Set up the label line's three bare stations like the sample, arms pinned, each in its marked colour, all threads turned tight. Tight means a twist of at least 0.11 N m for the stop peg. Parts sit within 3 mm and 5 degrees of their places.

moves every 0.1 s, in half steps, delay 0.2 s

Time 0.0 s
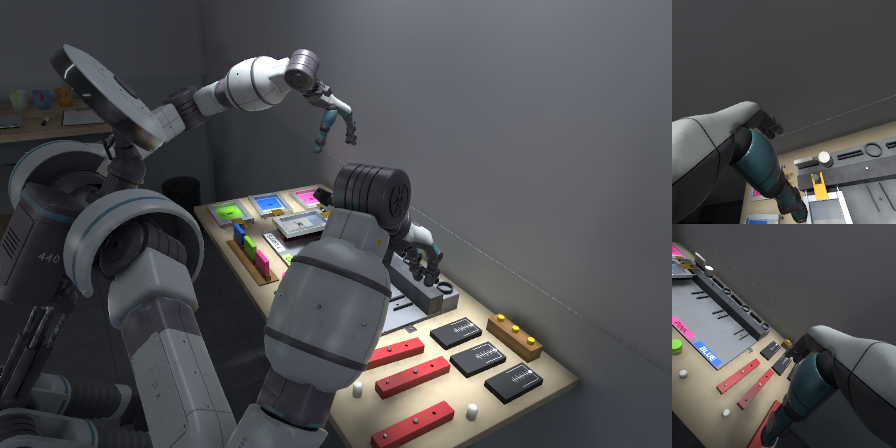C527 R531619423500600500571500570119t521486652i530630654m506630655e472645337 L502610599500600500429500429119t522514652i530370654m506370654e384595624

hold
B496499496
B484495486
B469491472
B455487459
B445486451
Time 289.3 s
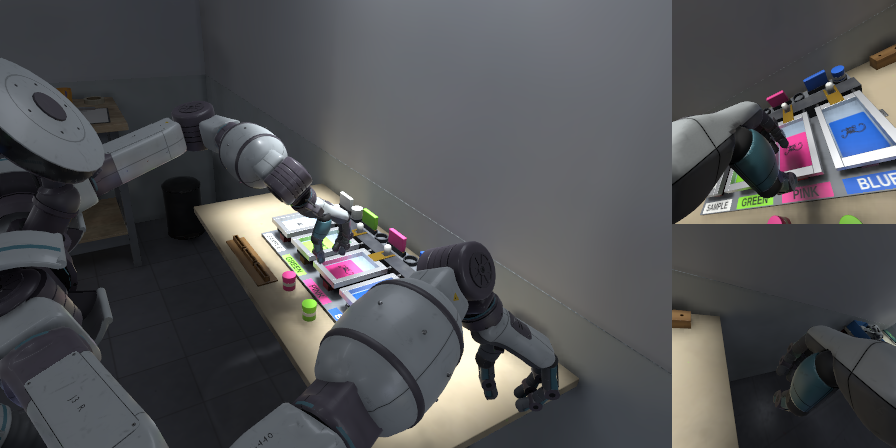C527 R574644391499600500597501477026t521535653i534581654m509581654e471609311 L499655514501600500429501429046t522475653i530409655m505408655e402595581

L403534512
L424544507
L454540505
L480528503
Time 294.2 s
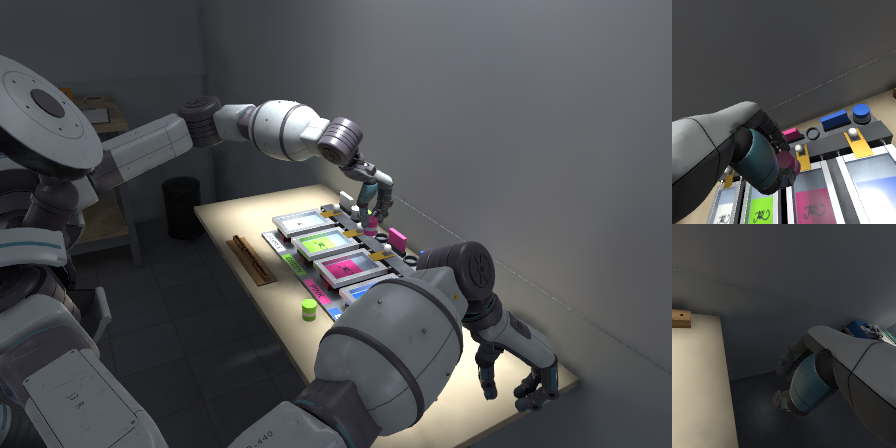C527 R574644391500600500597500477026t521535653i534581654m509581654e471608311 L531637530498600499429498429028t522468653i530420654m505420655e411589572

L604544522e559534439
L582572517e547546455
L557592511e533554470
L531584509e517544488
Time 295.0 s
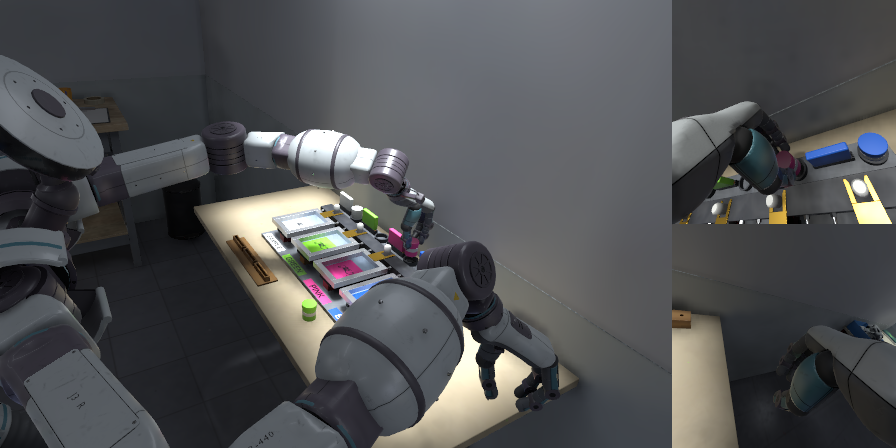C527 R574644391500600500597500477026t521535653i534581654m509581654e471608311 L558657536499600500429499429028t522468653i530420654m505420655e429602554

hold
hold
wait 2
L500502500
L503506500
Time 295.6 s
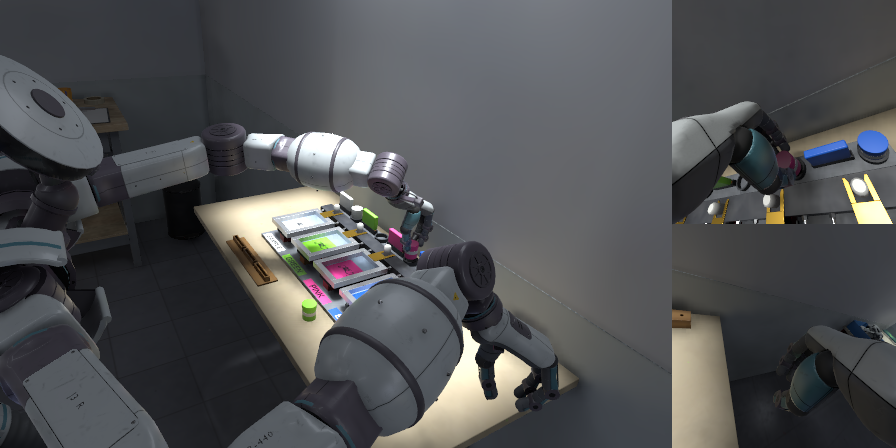C527 R574644391500600500597501477026t521535653i534581654m509581654e471608311 L558658536500600500429500429028t522468653i530420654m505420655e429603555

L504510501
L504512501502500501500
L502512501
L500512500
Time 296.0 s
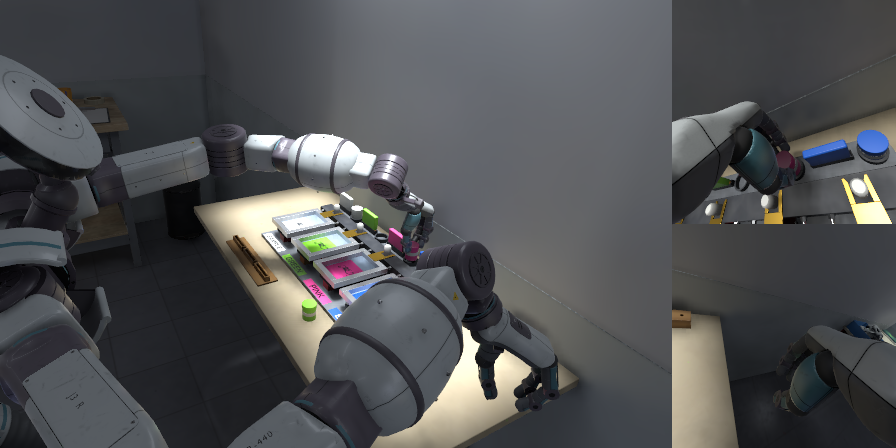C527 R574644391500600500597500477026t521535653i534581654m509581654e471608311 L558659536500600500429500429028t522468653i530420654m505420655e429604554

L500512500
L500512500
L500510500
L500510500
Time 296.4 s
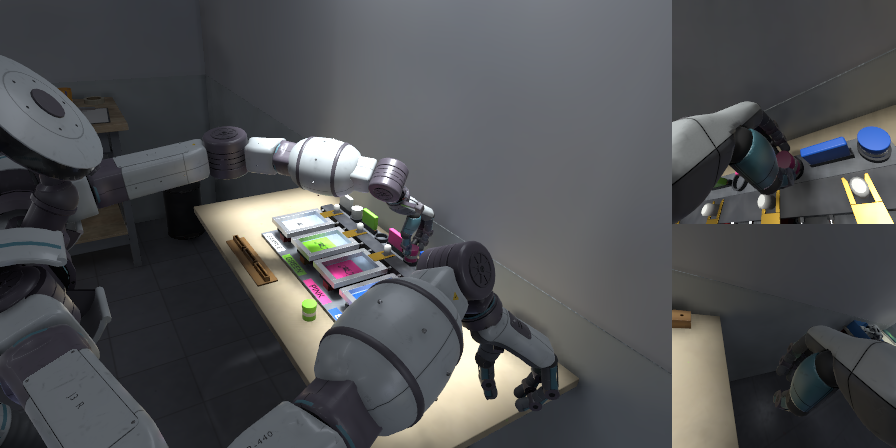C527 R574644391500600500597501477026t521535653i534581654m509581654e471608311 L559661536499600501429500429028t522468653i530420654m505420655e430605554

L500508500
hold
L500504500
hold
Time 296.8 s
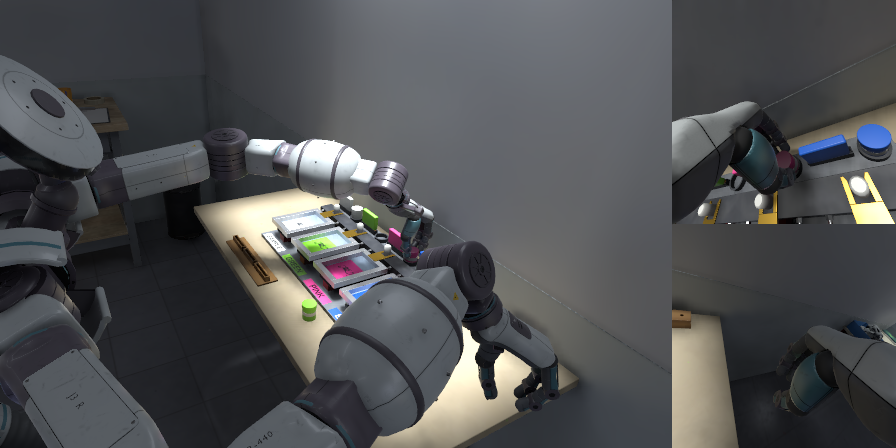C527 R574644391500600500597501477026t521535653i534581654m509581654e471608311 L559663536499600501429500429028t522468653i530420654m505420655e430606554

hold
L500502500t501490498i500506499m501504499
Lt500497500i500502500m500501500
Lt500501500i500499500m500499500
hold
Lt500501500i500499500m500499500
Li500499500m500499500
L500498500t500503500i500497500m500496500
L500494500t500507500i500492500m500490500
L500482500t500506500i500492500
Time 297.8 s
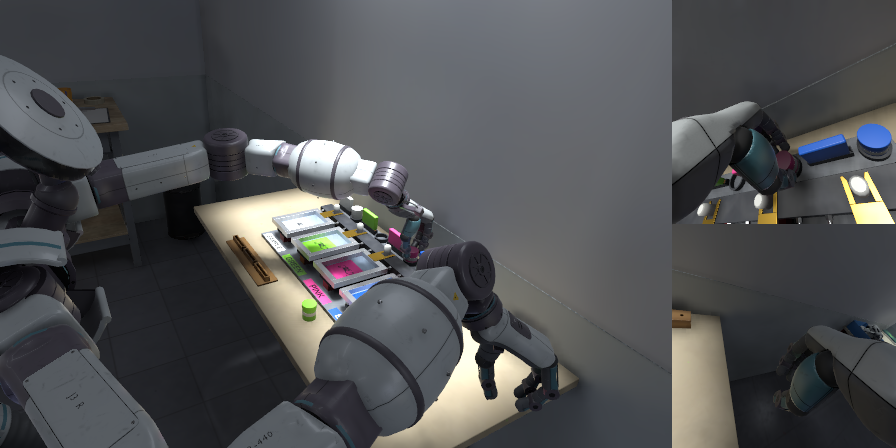C527 R574644391500600500597501477026t521535653i534581654m509581654e471608311 L559664536499600501429500429033t521471653i530417655m505417655e430606554

L498472499t500503500m500495500
L489458492t500499500e495472504
L473452482t500499500e483466515
L447458464e471466531
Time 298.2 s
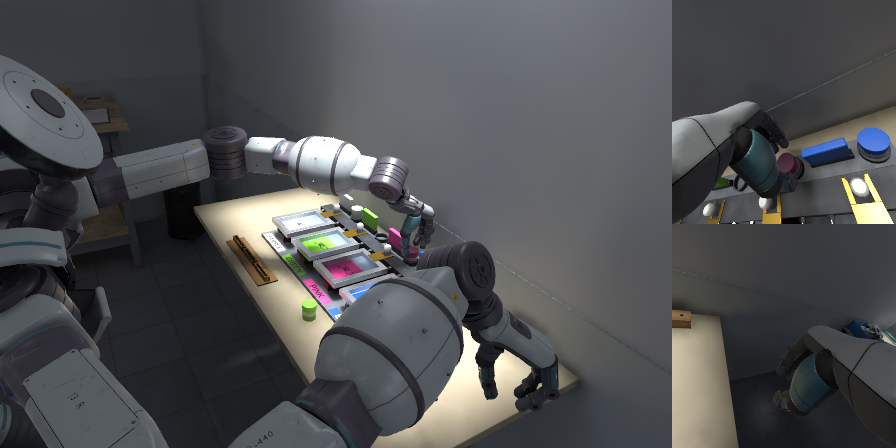C527 R574644391500600500597501477026t521535653i534581654m509581654e471608311 L558660536499600501429500429047t521476653i530409655m505408655e430605554

L422476448e463474542
L407492437e462482544
L403504436e464490541
L404512434e470496533
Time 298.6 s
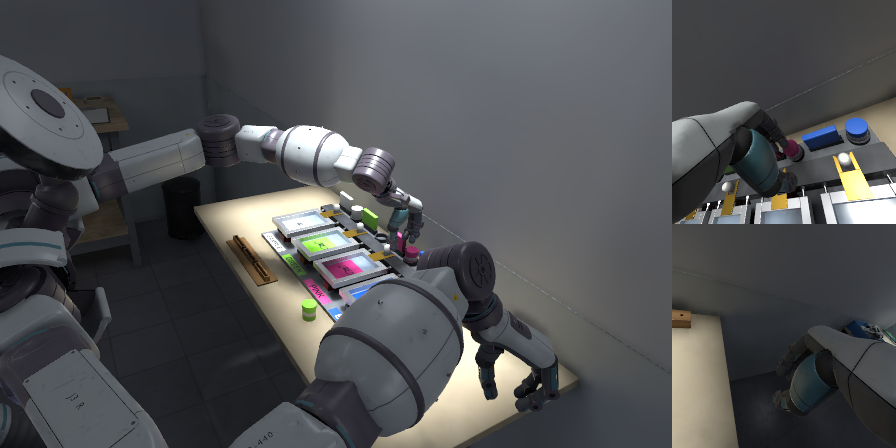C527 R574644391499600500597501477026t521535653i534581654m509581654e471608311 L547653528500600501429501429046t521476653i530409655m505408655e425598560

L404516434e474496528
L405518433498500503500e477498523
L406520436e480496520
L404522434e486502515
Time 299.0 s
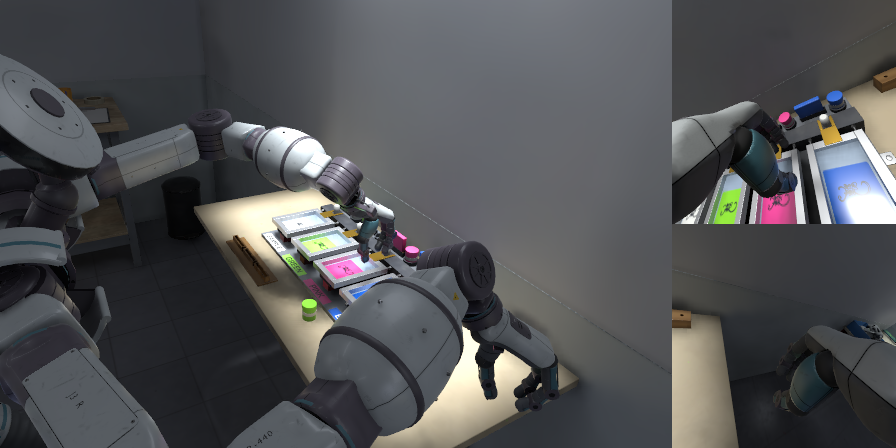C527 R574644391499600500597501477026t521535653i534581654m509581654e471608311 L527655515501600501429501429046t521476653i530409655m505408655e418597567

L406522436e492506511
L405526433e497508508
L407526434e500504503
L409526435499500502500e504508498
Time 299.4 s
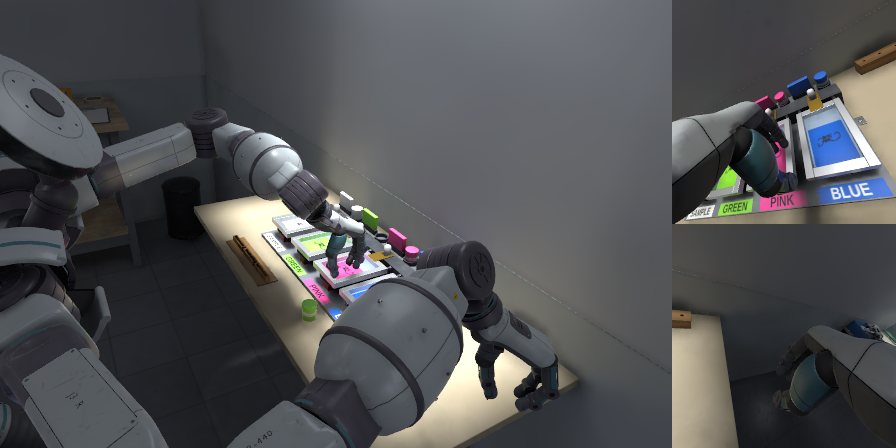C527 R574644391500600500597501477026t521535653i534581654m509581654e471608311 L510658504501600500429501429046t521476653i530409655m505408655e414597571

L415526440e508506493
L432530453
L454526468
L475522483
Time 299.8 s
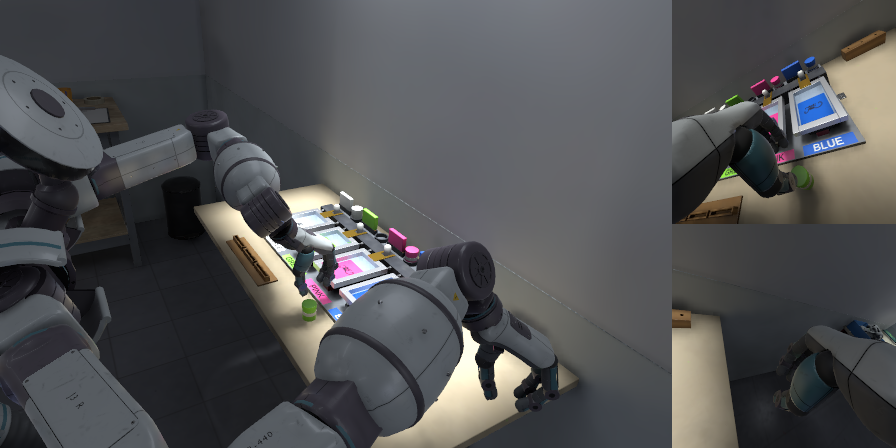C527 R574644391499600500597501477026t521535653i534581654m509581654e471608311 L490664490502600500429501429046t521476653i530409655m505408655e415599571

hold
hold
hold
hold
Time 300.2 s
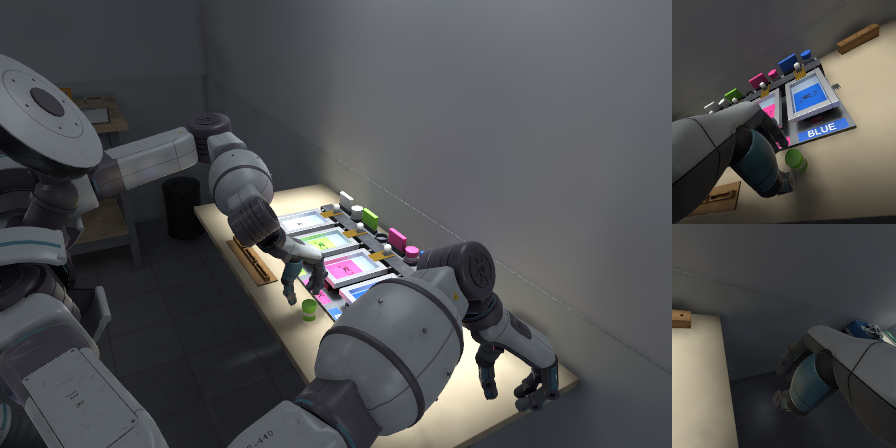C527 R574644391499600500597501477026t521535653i534581654m509581654e471607311 L486667487501600500429500429046t521476653i530409655m505408655e416600570

hold
Re502510501 L512510501
L520522503
L520530503
L514528501
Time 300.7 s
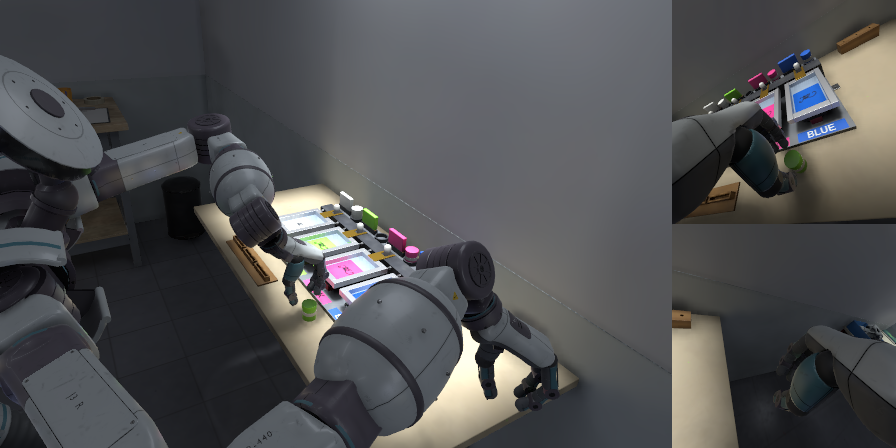C527 R574644391500600500597500477026t521535653i534581654m509581654e471608311 L487668487500600500429500429046t521476653i530409655m505408655e416601570

L504528501500500500500
L500526500
L500516500
hold
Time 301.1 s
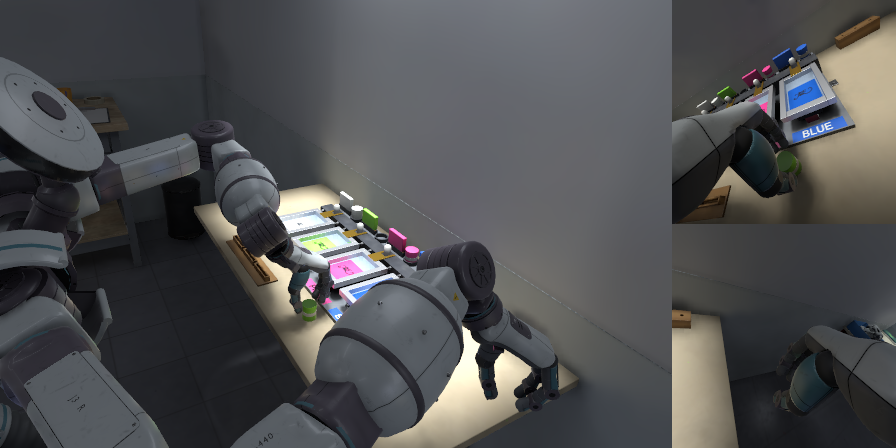C527 R574644391500600500597501477026t521535653i534581654m509581654e471609312 L490674487500600500429500429046t521476653i530409655m505408655e418605569

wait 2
Lt500498500i500502500m501503500
Lt500495500i500505500m501506500
Lt500495500i500505500
Lt500496500i500505500m500506500
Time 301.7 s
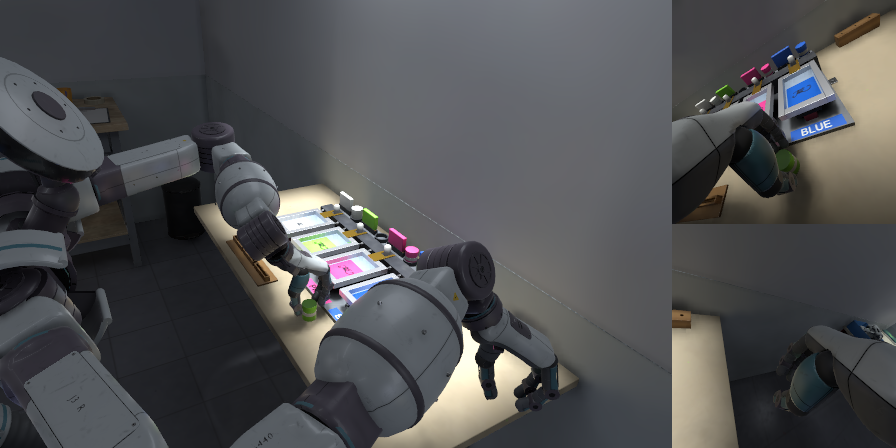C527 R574644391500600500597501477026t521535653i534581654m509581654e471609312 L490676487500600500429500429045t521475653i530409655m506409655e418607569

Lt500496500i500505500m500506500
Lt500496500i500505500m500506500
Lt500496500i500505500m500502500
Lt500499500i500501500m500502499
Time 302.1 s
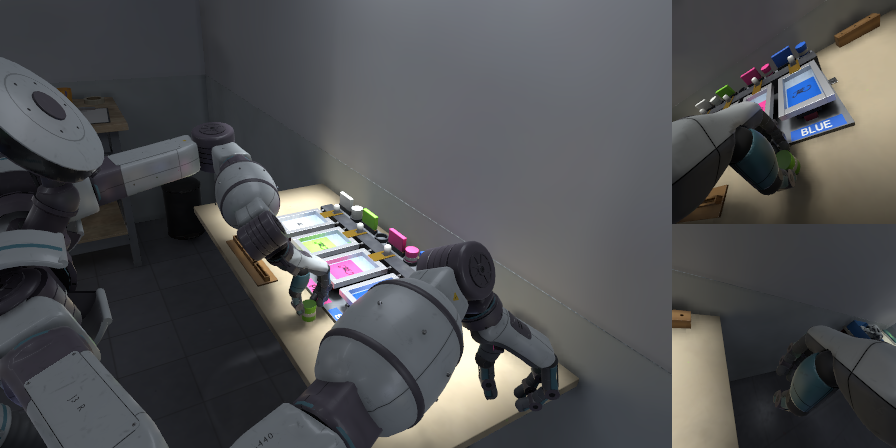C527 R574644391500600500597501477026t521535653i534581654m509581654e471609312 L490676487500600500429500429033t522470653i530416655m506417655e418607569

Lt500494499i500504499m500503499
Lt501488497i500507498m500505498
L500498500t501485496i500509497m500506498
L499480502
L502456504t500487497i500508498m500506498e494468501
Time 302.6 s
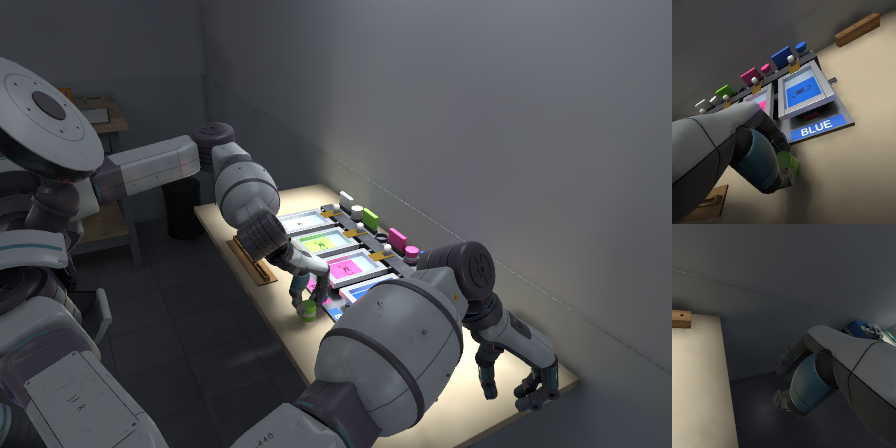C527 R574644391500600500597501477026t521535653i534581654m509581654e471609312 L490676487500600500429500429029t522468653i530419655m506419655e418607569

L509430514t500490498i500506499m500505498e487458507
Re500500500 L517416528t500489498i499507499e479452511
L530418550e469456521
L546428568
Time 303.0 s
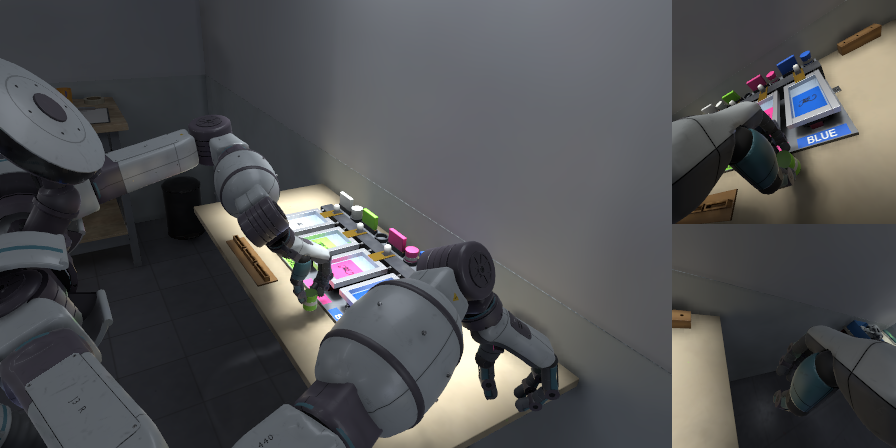C527 R574644391500600500597501477026t521535653i534581654m509581654e471609312 L490668488500600500429500429028t522468653i530419655m506419655e417602570

L553454583t501488498i500507498
L559464590t501489498i500506498
L560478596t501488498i500507498e472498524
L558486595t501487497m500505499e473498522
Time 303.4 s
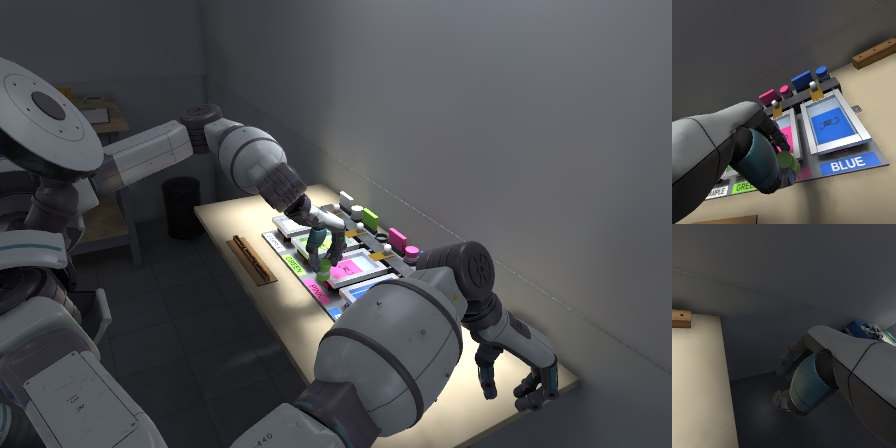C527 R574644391500600500597500477026t521535653i534581654m509581654e471609312 L500653503499600500429499429028t522468653i530419655m506419655e410595574

L558492595t501485497i500508498m500506499e479502517
L561498594t501485496i500509497m501506498e483508515
L563500596e489512512
L563502596e495510506
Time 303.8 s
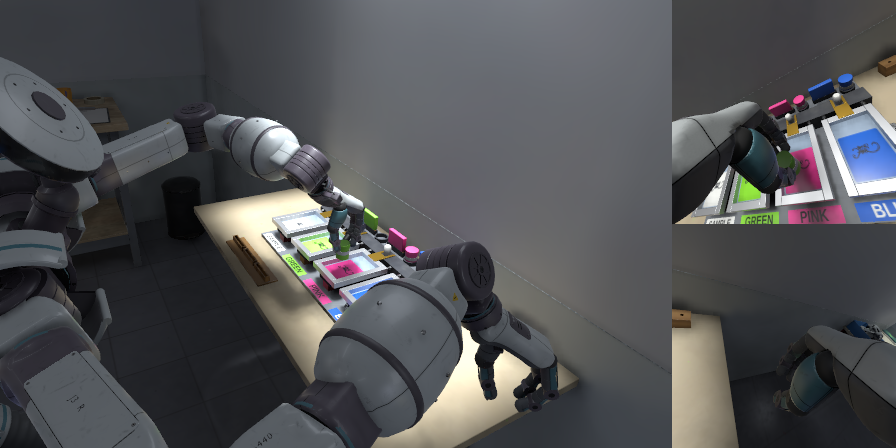C527 R574644391500600500597500477026t521535653i534581654m509581654e471609312 L512650522499600499429499429028t522468653i530419655m505419655e405596578

L560508596e499516504
L561504594e502512501
L560512596e507520498
L561512594e512516494
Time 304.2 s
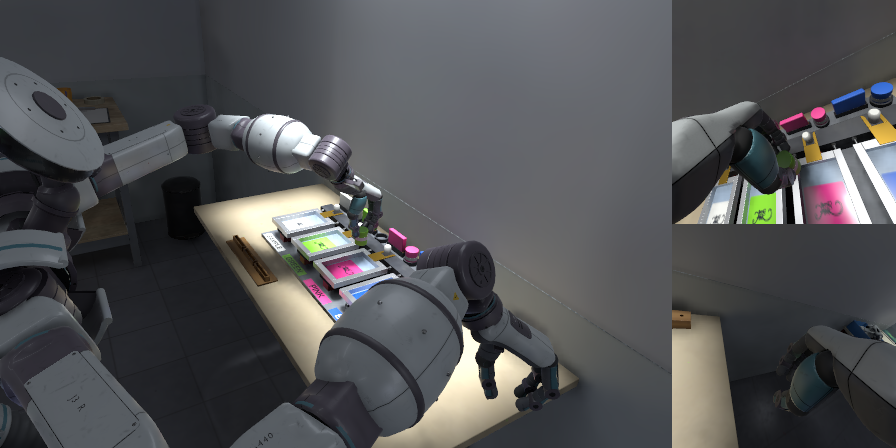C527 R574644391500600500597500477026t521535653i534581654m509581654e471609311 L524651542499600499429499429028t522468653i530420654m506419655e404597580

L559516590e514516491
L554520584e518520489
L540526560e513522493
L523534533e508520496
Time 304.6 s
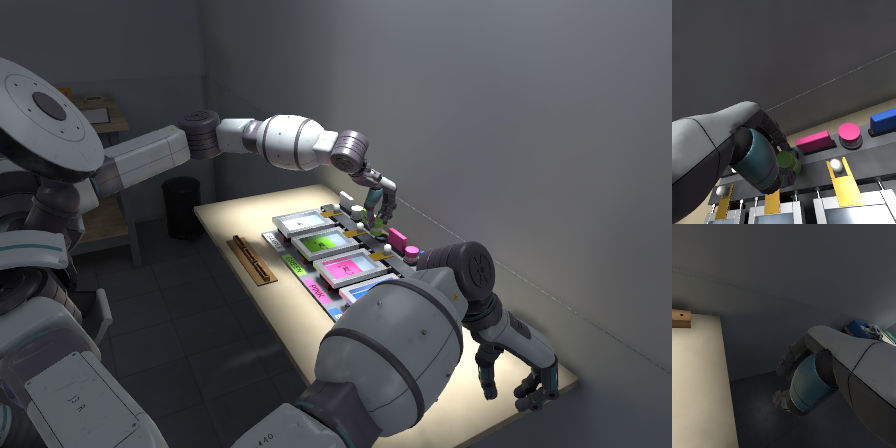C527 R574644391500600500597501477026t521535653i534581654m509581654e471609312 L534653558499600499429498429028t522468653i530420654m506419655e407601578

L510524513
Lt500489498i499505499m500505499
hold
Lm500505498
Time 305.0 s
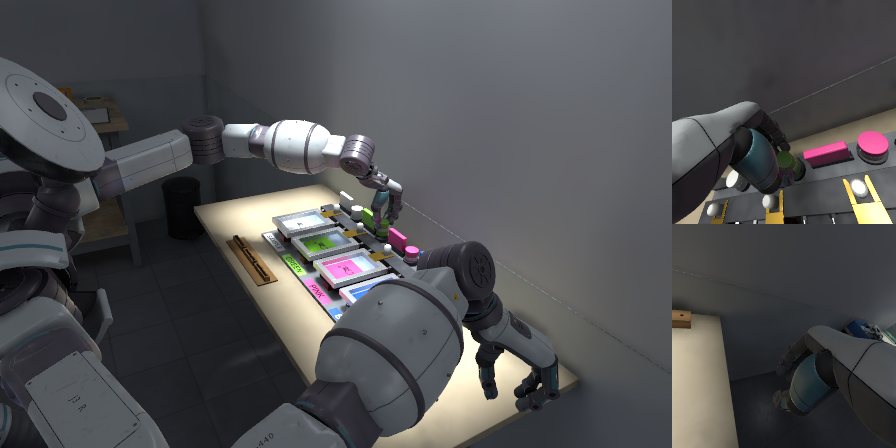C527 R574644391500600500597501477026t521535653i534581654m509581654e471609312 L540658567499600499429499429028t522468653i530420654m506419655e409604577

Li500506499
hold
hold
hold
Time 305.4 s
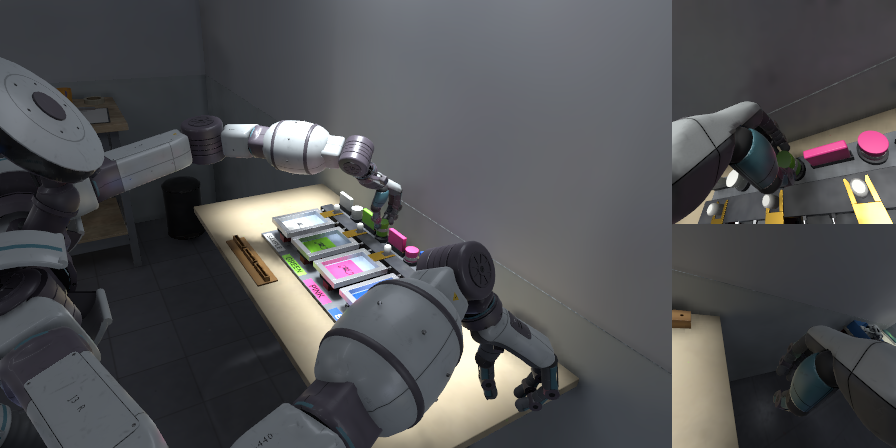C527 R574644391500600500597501477026t521535653i534581654m509581654e471609312 L540658567500600500429500429029t522468653i530419655m506419655e409604577

hold
L500504500502500501500
L502508501
L502512501502500501500
L502512501
L500512500
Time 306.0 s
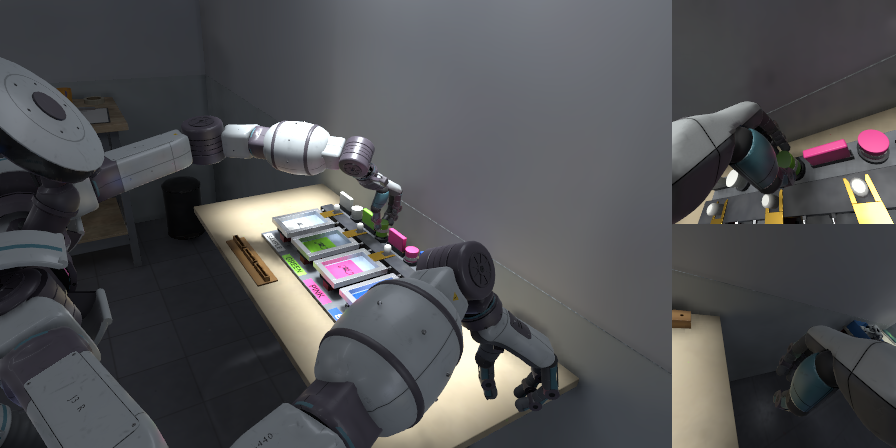C527 R574644391500600500597500477026t521535653i534581654m509581654e471609312 L540659567499600500429500429028t522468653i530419655m506419655e409605577

L500512500
L500512500
L500510500
L500508500
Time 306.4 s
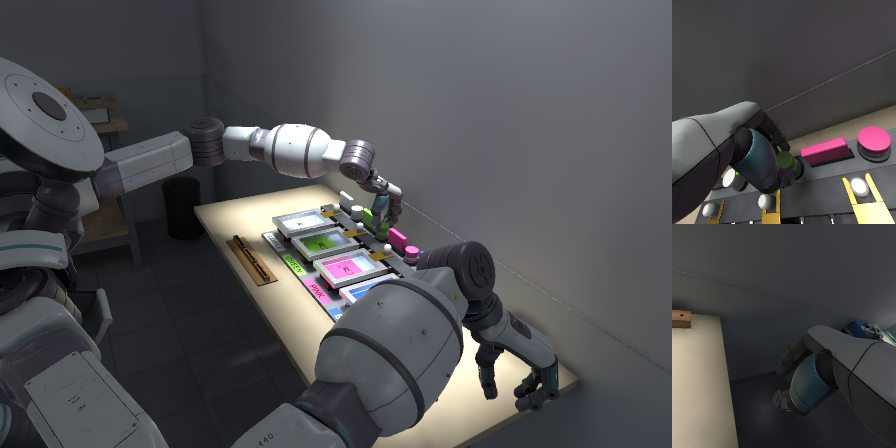C527 R574644391500600500597501477026t521535653i534581654m509581654e471609312 L540661568499600501429500429028t522468653i530419655m506419655e409606577

L500506500
L500506500
hold
hold
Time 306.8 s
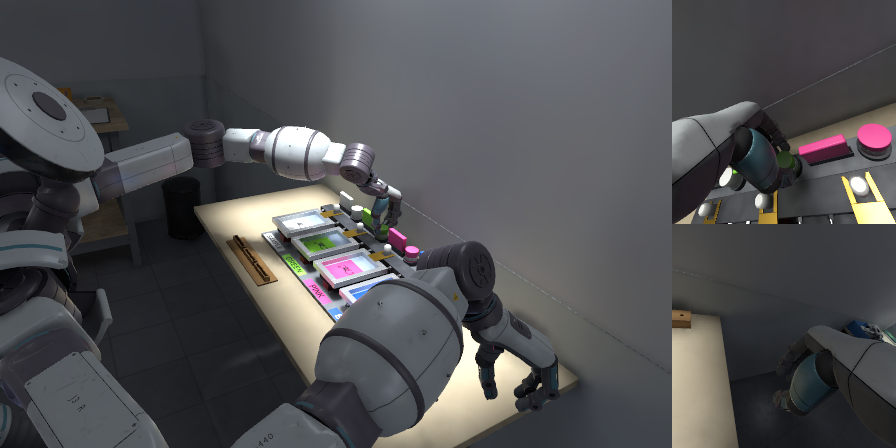C527 R574644391500600500597501477026t521535653i534581654m509581654e471609312 L540663568499600501429500429028t522468653i530419655m506419655e409607577

Lt501490498m500504499
L501500498t500496499i500502499m500502499
Lt500501500i500499500m500499500
hold
Lt500501500i500499500m500499500
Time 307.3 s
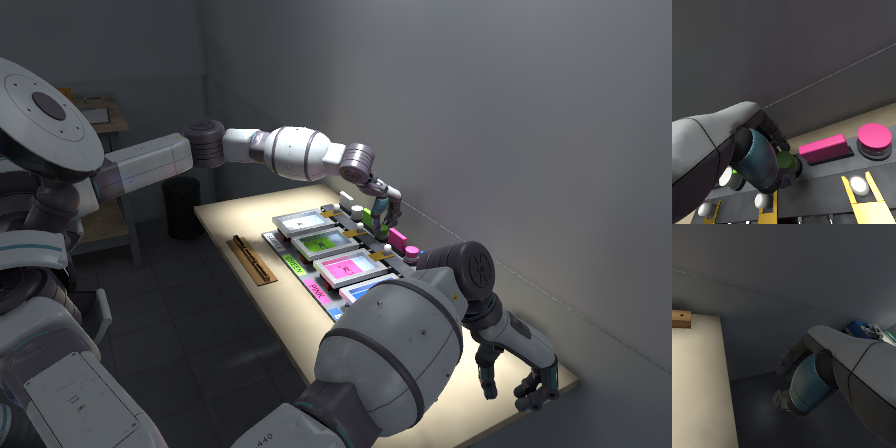C527 R574644391500600500597500477026t521535653i534581654m509581654e471609312 L540663568499600501429500429029t521469653i530419655m506419655e409607577

L500500500t500501500i500499500m500499500
Lt500503500i500497500m500497500
L500496500t500506500i500493500m500492500
L500484500t500505500i500493500
L500468500t500502500
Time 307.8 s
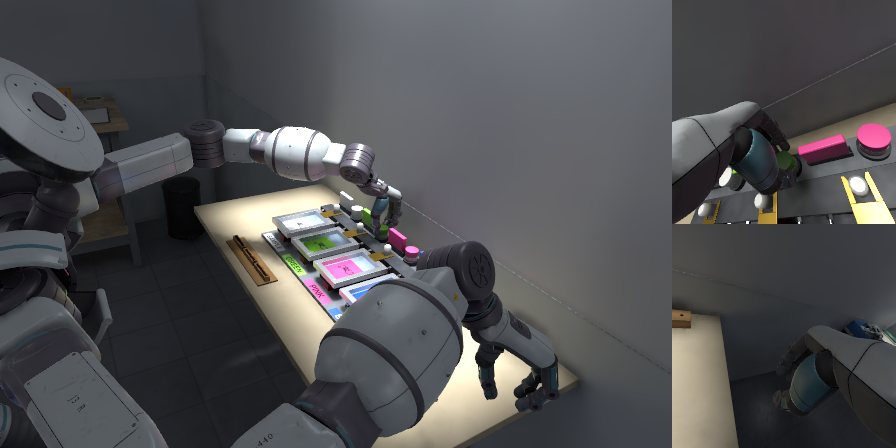C527 R574644391500600500597501477026t521535653i534581654m509581654e471609312 L541663567499600501429500429033t521471653i530417655m506417655e410607577

L494452498
Re500502500 L486442492t500499500e492464501
L465432481
L441428468
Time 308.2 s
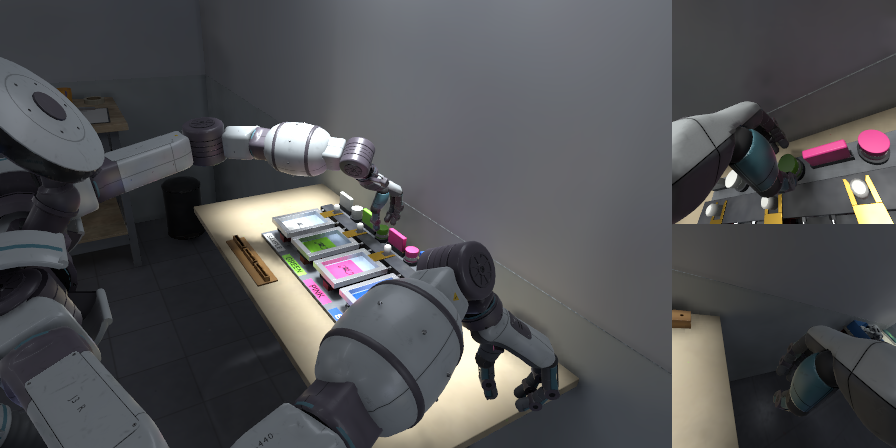C527 R574644391499600500597501477026t521535653i534581654m509581654e471609312 L541659567499600501429500429045t521475653i530410655m506409655e409605577

L420438457
L412444451500500503500e451462528
L409454448e449464527
L407460447e451470525
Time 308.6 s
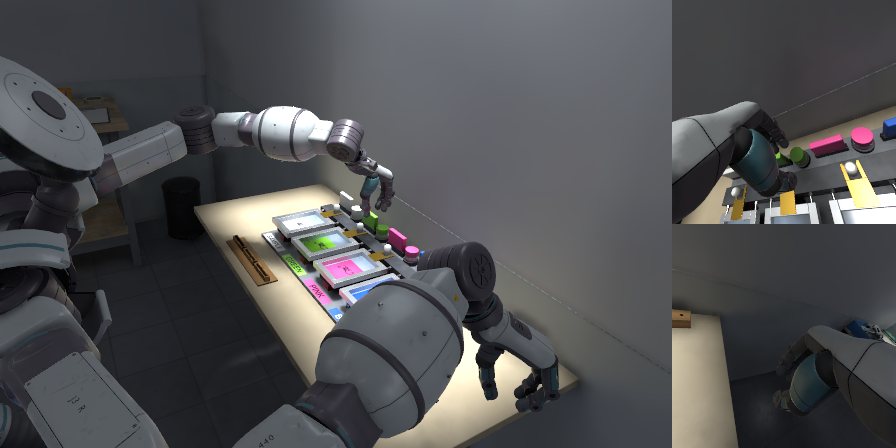C527 R574644391499600500597501477026t521535653i534581654m509581654e471609312 L530644561500600501429501429044t521474653i530409655m506409655e402597581

L406464446e452476524
L404466444e454476520
L401470445e457476517
L402472443e457478517
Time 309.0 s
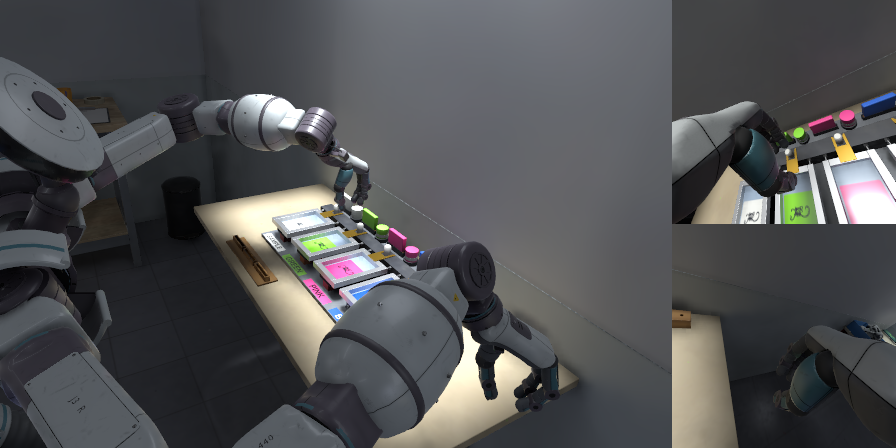C527 R574644391499600500597501477026t521535653i534581654m509581654e471609312 L511636551500600502429501429044t521474653i530409655m506409655e391591587

L404482444e461484515
L409490448e465486513
L429506458e477498510
L453514472e485498506
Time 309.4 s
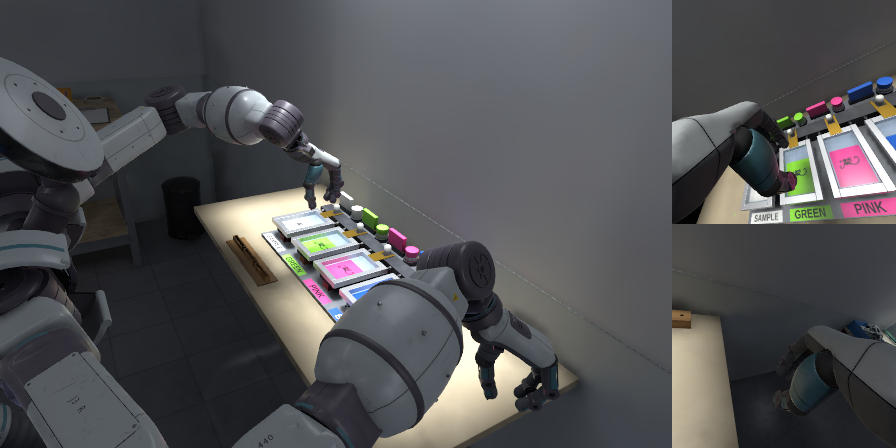C527 R574644391500600500597501477026t521535653i534581654m509581654e471609312 L492630540500600502429501429044t521474653i530409655m506409655e382587591

L478516486e495504504
hold
hold
L500500500
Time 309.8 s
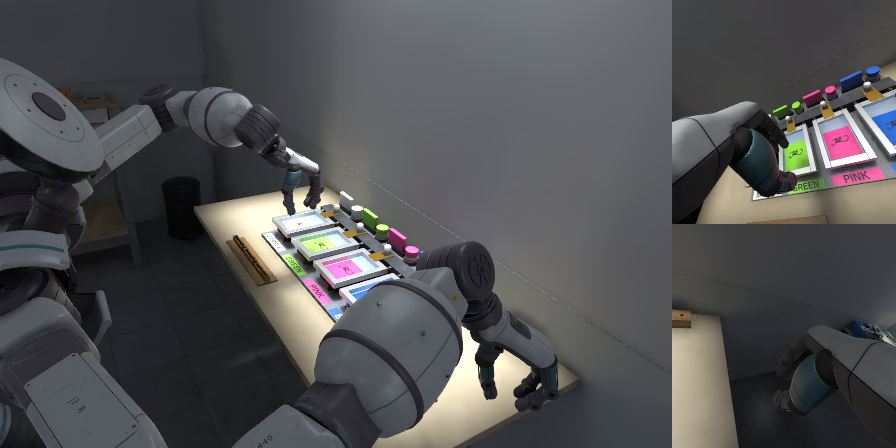C527 R574644391500600500597501477026t521535653i534581654m509581654e471610312 L481632533499600501429501429044t521474653i530409655m506409655e378587592

hold
hold
hold
hold
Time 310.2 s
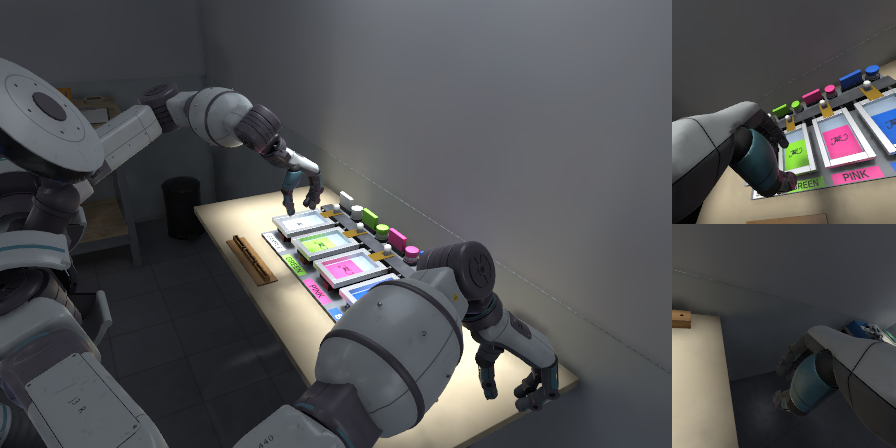C527 R574644391500600500597500477026t521535653i534581654m509581654e471610312 L481632533499600501429500429044t521474653i530409655m506409655e378587592

hold
hold
hold
hold
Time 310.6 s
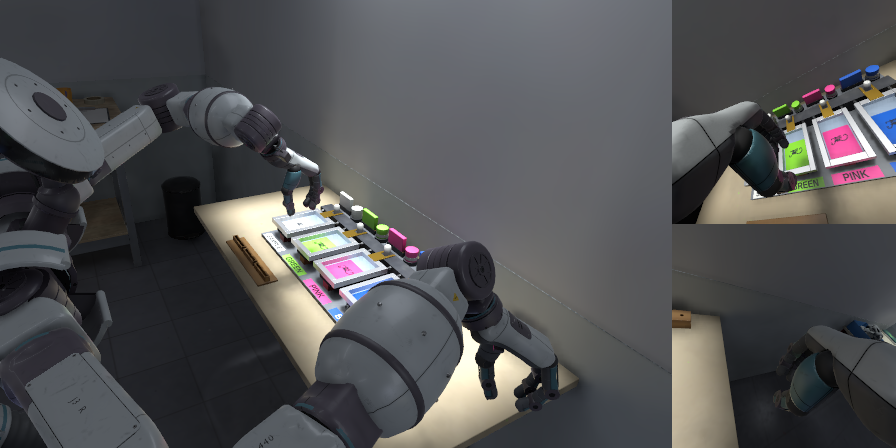C527 R574644391500600500597501477026t521535653i534581654m509581654e471610312 L481632533498600501429500429044t521474653i530409655m506409655e378587592

hold
hold
hold
hold
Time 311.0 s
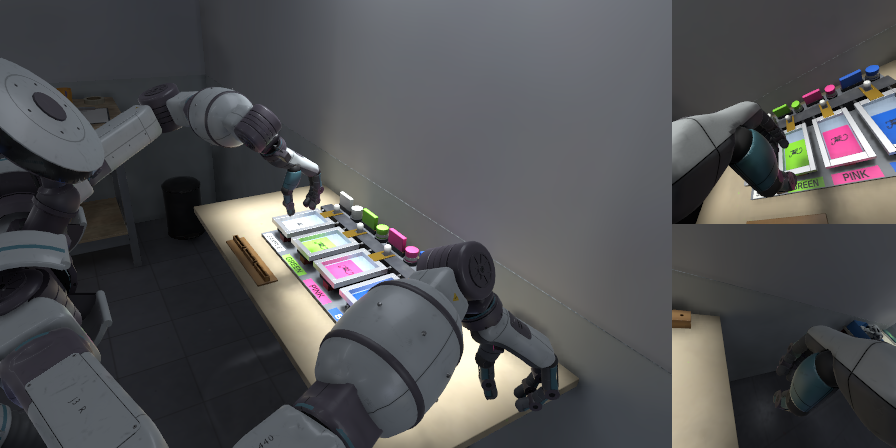C527 R574644391500600500597501477026t521535653i534581654m509581654e471610312 L481632533498600501429500429044t521474653i530409655m506409655e378587592

done
